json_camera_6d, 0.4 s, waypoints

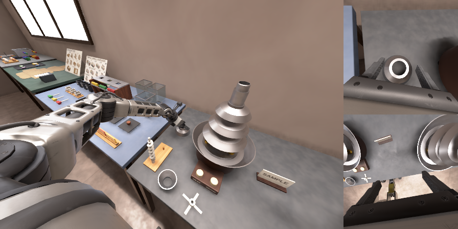R 444 136 167, 0 79 61, 85 32 -41, 110. L 75 63 747, 54 40 74, 54 51 -67, 85. Base. Head 31 38. Camera 572, 0 -79 -61
{"right": {"position": [0.444, 0.136, 0.167], "rotation": [0.522, -0.523, 0.674, 0.853, 0.321, -0.412], "gripper": 0.110}, "left": {"position": [0.075, 0.063, 0.747], "rotation": [0.644, -0.762, -0.061, 0.543, 0.513, -0.665], "gripper": 0.085}, "base": [0.000, 0.000, 0.000], "head": [0.549, 0.660]}

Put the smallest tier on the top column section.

{"right": {"position": [0.444, 0.136, 0.167], "rotation": [0.522, -0.523, 0.674, 0.853, 0.321, -0.412], "gripper": 0.110}, "left": {"position": [0.074, 0.073, 0.755], "rotation": [0.644, -0.762, -0.061, 0.544, 0.513, -0.664], "gripper": 0.085}, "base": [0.000, 0.000, 0.000], "head": [0.548, 0.660]}
